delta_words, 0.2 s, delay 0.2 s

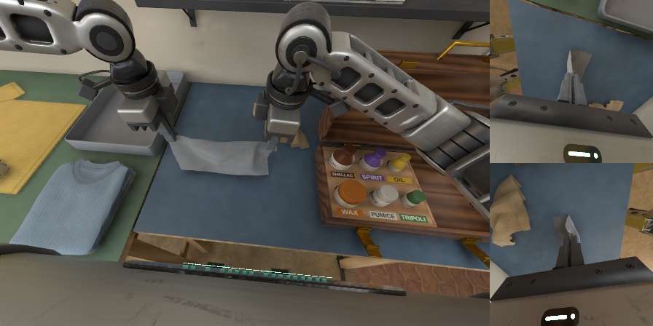R 57 326 256, -7 100 1, -10 0 -99, 2. L -166 326 280, 8 100 0, 9 0 100, 2. Base. Head 5 58. Camera 486, 0 85 53, 100 0 0

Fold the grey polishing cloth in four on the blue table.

R left 3 down 23 near 24 tipaway 0 open 3 L left 3 down 23 near 25 tipaway 0 open 3 B500500500
